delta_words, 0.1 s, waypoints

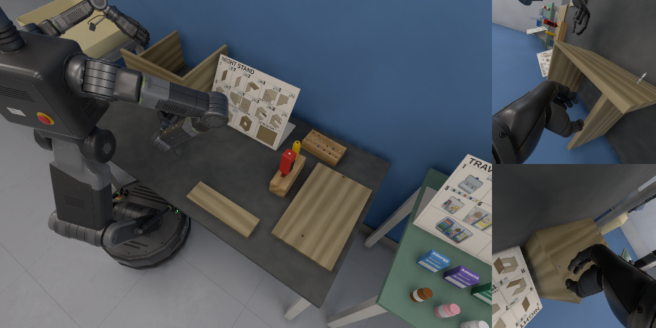R -298 902 918, 53 -11 84, -74 42 53, 16, tips 15 31 124, 23 63 126, 6 63 125, -10 40 66, -22 39 59. L -502 780 1246, 29 86 42, -74 -8 67, 34, tips 14 -22 124, 22 -71 126, 4 -71 125, -13 -71 122, -27 -74 109. Base. Camera 1050, 0 83 56, 100 0 0

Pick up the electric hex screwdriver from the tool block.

R right 51 up 3 near 32 tipleft 1 open 1t500500501i501500500r500500500l500500500 L left 1 ccw 1 open 1t500500500i500500500m500500501r500500500l500500500 B500500500
